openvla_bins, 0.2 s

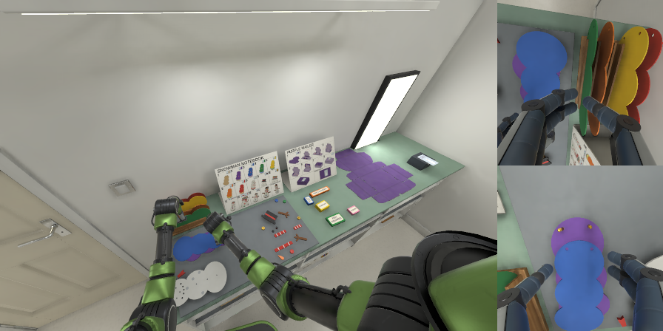R -168 364 917, 0 74 67, 39 62 -68, 80, tips 0 -49 145, 12 48 147, -12 48 147. L -342 261 886, 3 64 77, -43 -69 59, 7, tips 0 13 146, 12 -12 146, -12 -11 146. Base. Camera 1819, 0 -73 -68

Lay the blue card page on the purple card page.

122 130 128 128 130 130 163 128 128 128 128 128 128 128 128 128 128 128 128 128 128 128 13 128 128 128 128 128 128 128 128 128 128 128 128
